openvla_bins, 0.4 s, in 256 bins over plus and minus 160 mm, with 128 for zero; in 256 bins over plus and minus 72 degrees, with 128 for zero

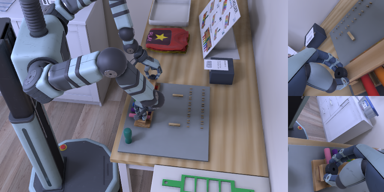R -10 85 1401, 3 71 71, -50 -60 63, 22, tips 12 22 104, 20 55 105, 5 57 106, -8 34 54. L 43 -94 1573, 2 70 71, -100 4 -1, 22, tips 14 -22 104, 20 -55 106, 5 -56 105, -8 -34 54. Base. Camera 1908, -4 -70 -71

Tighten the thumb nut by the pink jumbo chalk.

128 128 129 130 177 178 19 128 130 128 128 126 127 128 126 127 128 128 126 128 128 128 130 177 177 18 128 124 126 128 130 127 127 130 127 128 128 126 128 128 128
